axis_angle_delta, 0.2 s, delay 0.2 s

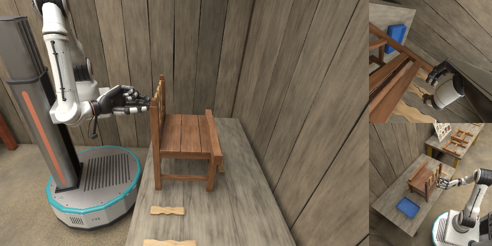R 358 -343 387, 96 -29 0, 29 96 0, 37, tips 22 37 177, 34 95 178, 9 96 178, -14 57 93, -30 56 84. Base. Camera 283 -1116 780, 27 80 -53, 95 -30 4

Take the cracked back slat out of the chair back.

position: 2.5 -1.2 -0.4; rotation: 0.10 -0.01 -1.00 0.5; thumb: 0.0 0.0 0.0; index: 0.0 0.1 0.0; ring: 0.0 0.0 0.0; little: 0.0 0.0 -0.1
base: 0.0 0.0 0.0
